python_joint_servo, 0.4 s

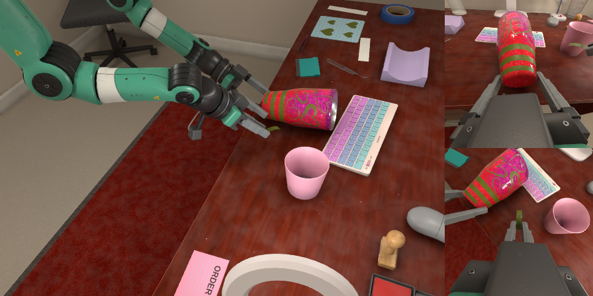R joints -15 11 76 16 -47 -26, 445 -27 90, 55 36 -75, 56 -83 2, 12. L joints -3 5 51 116 -12 -113, 438 131 36, 85 -23 -48, -19 -97 14, 76. Torso joints 446. Base. Camera 538 -650 675, -21 67 -71, 97 23 -7
right.servo_j([-0.264, 0.188, 1.319, 0.284, -0.827, -0.459])
right.gripper.move(0.012)
left.servo_j([-0.053, 0.081, 0.890, 2.017, -0.210, -1.976])
left.gripper.move(0.076)
torso.move(0.446)
base.move(0.000, 0.000, 0.000)

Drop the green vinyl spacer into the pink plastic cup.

right.servo_j([-0.203, 0.226, 1.392, 0.098, -0.813, -0.156])
right.gripper.move(0.009)
left.servo_j([-0.053, 0.080, 0.892, 2.015, -0.210, -1.974])
left.gripper.move(0.067)
